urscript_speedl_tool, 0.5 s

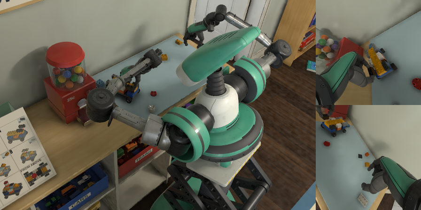R 233 963 1348, 2 100 0, -95 2 33, 28, tips 15 17 124, 15 77 125, 6 43 74, -10 41 66, -21 39 60. L -64 1035 1107, -5 99 -9, 90 0 -44, 16, tips 15 -25 124, 15 -66 125, 7 -45 63, -11 -42 56, -22 -42 51. Base. Camera 1140, 5 72 69, 100 -6 0

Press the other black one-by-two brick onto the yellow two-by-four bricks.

speedl(in_tool([0.000, 0.000, 0.000, 0.00, 0.00, 0.00]), a=5) # right
rq_move(181) # right
set_thumb([0.000, 0.000, 0.000]) # right
set_index([0.000, 0.000, 0.000]) # right
set_middle([0.000, 0.000, 0.000]) # right
set_ring([0.000, 0.000, 0.000]) # right
set_little([0.000, 0.000, 0.000]) # right
speedl(in_tool([0.006, 0.001, 0.031, 0.00, 0.00, 0.03]), a=5) # left
rq_move(254) # left
set_thumb([0.000, 0.000, 0.000]) # left
set_index([0.000, 0.000, 0.000]) # left
set_middle([0.000, 0.000, 0.000]) # left
set_ring([0.000, 0.000, 0.000]) # left
set_little([0.000, 0.000, 0.000]) # left
set_base([0.000, 0.000, 0.000])
